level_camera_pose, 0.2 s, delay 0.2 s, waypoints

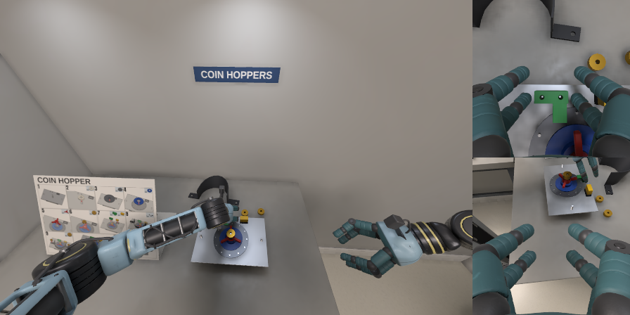R 273 436 179, -78 62 12, 15 0 99, 38, tips 19 -27 131, 19 27 131, -19 27 131, -19 -27 131. L -49 587 373, 4 84 53, 100 -1 -6, 49, tips 19 33 131, 19 -32 131, -19 -33 131, -19 33 131. Base. Camera 663, 0 63 78, 100 0 0
R568609295422562512515500599038t500500500i500500500m500500500r500500500 L488647343504584553600499494049t500500500i500500500m500500500r500500500 B500500500

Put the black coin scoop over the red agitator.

R568609295423562512515500599037m500501500 L490640361504584553600499494025t500488500i500512500m500513498r500487498 B500500501
